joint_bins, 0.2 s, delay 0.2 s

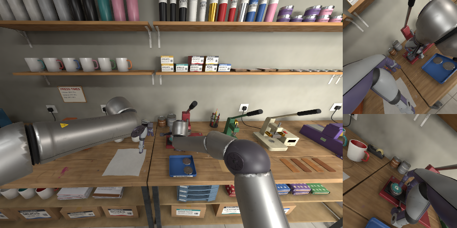R joints -28 45 89 -82 28 83, 673 25 132, 19 5 -98, 98 11 19, 35, tips 17 12 128, 26 90 129, 5 36 98, -11 30 88. L joints -28 11 104 -42 44 40, 503 152 255, 0 0 -100, -99 12 0, 106, tips 17 12 136, 28 -115 137, 5 -116 138, -18 -116 134. Camera 62 5 625, 90 5 -44, 5 -100 0

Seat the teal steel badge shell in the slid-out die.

done
